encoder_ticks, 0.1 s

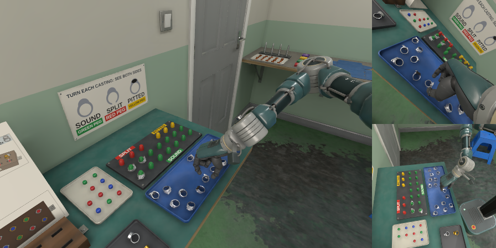R joints 83 65 -106 129 37 -63 77, 462 -173 41, -1 0 -100, 100 5 -1, 18, tips 15 24 124, 15 70 126, 7 44 74, -10 40 66, -22 39 60. Torso joints 668. Base. Camera 322 292 550, 35 -76 -55, -90 -43 1
2996,2788,846,3520,2464,1332,2928,18,15,24,124,15,70,126,7,44,74,-10,40,66,-22,39,60,668,0,0,2048

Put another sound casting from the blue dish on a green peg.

2974,2782,842,3508,2437,1343,2940,19,15,23,124,15,71,125,7,44,74,-10,40,65,-21,39,60,668,0,0,2048
